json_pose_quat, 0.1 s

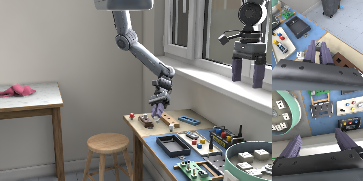R 293 -419 324, 0 0 -100, 0 100 0, 94. L 172 49 71, -47 -74 -48, -64 66 -39, 17. Base. Camera -331 -1217 534, 29 92 -25, 95 -30 0
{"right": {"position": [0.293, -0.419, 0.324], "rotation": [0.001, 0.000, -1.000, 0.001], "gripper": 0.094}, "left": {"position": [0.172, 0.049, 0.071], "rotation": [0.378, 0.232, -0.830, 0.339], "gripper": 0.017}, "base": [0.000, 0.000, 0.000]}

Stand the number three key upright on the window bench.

{"right": {"position": [0.293, -0.418, 0.325]}, "left": {"position": [0.168, 0.025, 0.071], "rotation": [0.438, 0.370, -0.767, 0.289], "gripper": 0.007}}
